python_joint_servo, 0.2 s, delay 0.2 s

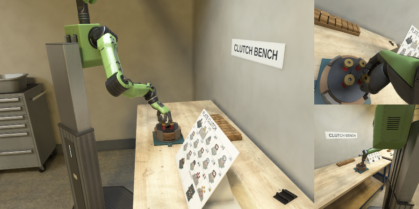R joints -37 45 120 -82 104, 242 -421 112, -1 3 -100, 24 -97 -3, 27, tips 15 26 124, 24 68 126, 6 68 125, -10 40 66. Torso joints 931. Base. Camera -658 -1279 646, 67 67 -32, 70 -71 -5
arm.servo_j([-0.654, 0.783, 2.086, -1.431, 1.819])
arm.gripper.move(0.027)
arm.move_thumb(0.015, 0.026, 0.124)
arm.move_index(0.024, 0.068, 0.126)
arm.move_middle(0.006, 0.068, 0.125)
arm.move_ring(-0.010, 0.040, 0.066)
torso.move(0.931)
base.move(0.000, 0.000, 0.000)

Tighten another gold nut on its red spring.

arm.servo_j([-0.653, 0.781, 2.087, -1.433, 1.819])
arm.gripper.move(0.003)
arm.move_thumb(0.017, 0.048, 0.118)
arm.move_index(0.022, 0.052, 0.122)
arm.move_middle(0.006, 0.053, 0.122)
arm.move_ring(-0.010, 0.040, 0.064)
